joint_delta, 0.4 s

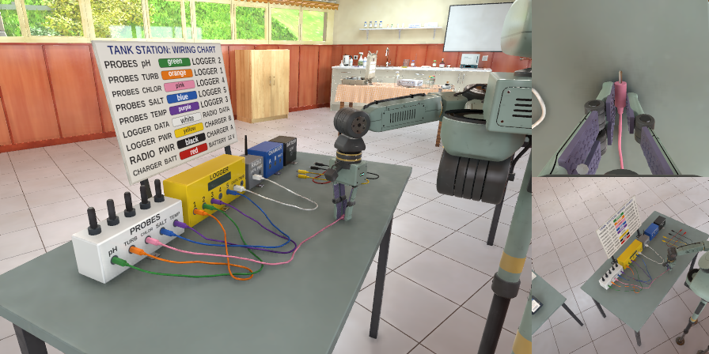R joints 97 102 -84 142 102 -84 155, 496 -121 19, 0 0 -100, -95 32 0, 12. Torso joints 619. Base. Camera 275 750 436, 44 -83 -34, -89 -47 0

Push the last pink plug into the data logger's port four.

R504509536494534485494488 B500500500
